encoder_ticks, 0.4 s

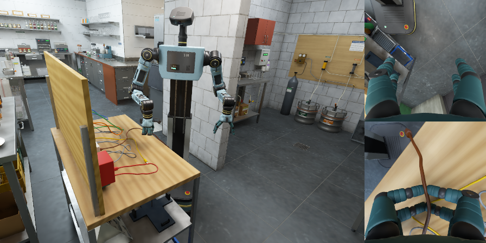R joints 3 23 -30 101 23 -91 34, 370 -174 919, -1 3 -100, 100 -5 -1, 0, tips 19 -6 108, 19 8 107, -19 4 109, -19 -5 109. L joints -29 14 14 122 19 -96 -94, 272 340 952, 0 0 -100, 0 100 0, 112, tips 19 66 131, 19 -66 131, -19 -66 131, -19 66 131. Torso joints 927. Base. Camera 1543 106 1540, -92 -5 -39, -7 100 5
2077,2314,1708,3200,2310,1015,2440,0,19,-6,108,19,8,107,-19,4,109,-19,-5,109,1720,2211,2203,3436,2262,960,982,112,19,66,131,19,-66,131,-19,-66,131,-19,66,131,927,0,0,2048

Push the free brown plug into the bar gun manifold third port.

2094,2212,1771,3026,2227,1104,2657,0,19,8,94,19,-13,87,-19,-16,86,-19,15,87,1720,2211,2203,3436,2262,960,982,112,19,66,131,19,-66,131,-19,-66,131,-19,66,131,927,0,0,2048
